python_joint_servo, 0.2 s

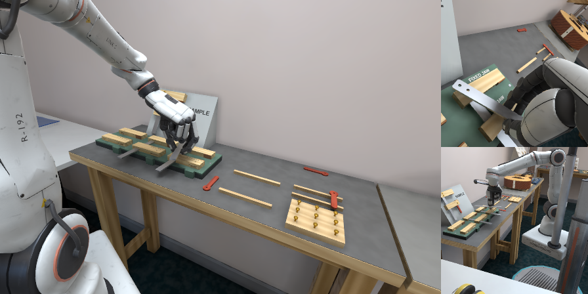R joints -46 0 113 -65 89 83, 462 224 81, 0 0 -100, 65 -76 0, 13, tips 21 49 176, 34 83 178, 9 84 178, -14 61 79, -31 60 72. Torso joints 388. Base. Camera 95 -330 392, 65 63 -42, 72 -69 6
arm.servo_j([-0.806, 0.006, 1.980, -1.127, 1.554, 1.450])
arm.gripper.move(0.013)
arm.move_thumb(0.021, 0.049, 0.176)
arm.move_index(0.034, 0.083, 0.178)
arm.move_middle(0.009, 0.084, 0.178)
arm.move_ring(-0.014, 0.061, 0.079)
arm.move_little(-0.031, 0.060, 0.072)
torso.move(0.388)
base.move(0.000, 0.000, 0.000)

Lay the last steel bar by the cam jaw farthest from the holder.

arm.servo_j([-0.851, 0.016, 1.966, -1.134, 1.602, 1.471])
arm.gripper.move(0.000)
arm.move_thumb(0.026, 0.086, 0.160)
arm.move_index(0.030, 0.063, 0.170)
arm.move_middle(0.008, 0.066, 0.169)
base.move(0.000, 0.000, 0.001)
